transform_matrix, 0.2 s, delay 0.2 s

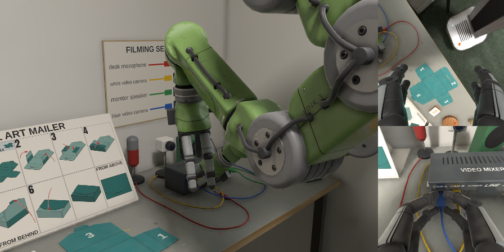R 649 -55 59, 72 12 -68, 17 -99 0, 7, tips 19 -11 147, 18 12 147, -18 12 147, -18 -12 147. L 360 152 240, 4 -12 -99, -90 43 -9, 126, tips 18 74 147, 18 -74 147, -18 -74 147, -18 74 147. Base. Camera -224 557 507, 81 -54 -24, -55 -83 0
right matrix: 0.671 0.169 0.722 0.649 0.116 -0.986 0.124 -0.055 0.732 0.001 -0.681 0.059; gripper: 0.007; thumb: 0.019 -0.011 0.147; index: 0.018 0.012 0.147; middle: -0.018 0.012 0.147; ring: -0.018 -0.012 0.147
left matrix: -0.441 -0.897 0.037 0.360 -0.893 0.434 -0.118 0.152 0.090 -0.085 -0.992 0.240; gripper: 0.126; thumb: 0.018 0.074 0.147; index: 0.018 -0.074 0.147; middle: -0.018 -0.074 0.147; ring: -0.018 0.074 0.147
base: 0.000 0.000 0.000

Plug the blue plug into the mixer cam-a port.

right matrix: 0.671 0.169 0.722 0.654 0.116 -0.986 0.124 -0.055 0.733 0.001 -0.681 0.061; gripper: 0.000; thumb: 0.019 -0.005 0.147; index: 0.018 0.005 0.147; middle: -0.018 0.010 0.147; ring: -0.018 -0.011 0.147
left matrix: -0.441 -0.897 0.038 0.360 -0.893 0.434 -0.118 0.152 0.089 -0.086 -0.992 0.240
